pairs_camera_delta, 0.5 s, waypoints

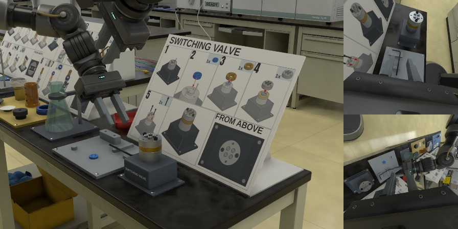R -132 -125 835, -46 49 74, -45 -85 29, 26. L -130 13 1006, 46 85 -26, -74 20 -64, 33. Base. Camera 423, 0 -95 -32

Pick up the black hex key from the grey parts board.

R: position x=+0 y=+0 z=+0 rotation rx=+0.0 ry=-0.1 rz=+0.0 | L: position x=+9 y=+64 z=+11 rotation rx=+3.0 ry=-1.2 rz=+2.1 grip=-17 | base forward=+0 left=+0 turn_left=+0.0
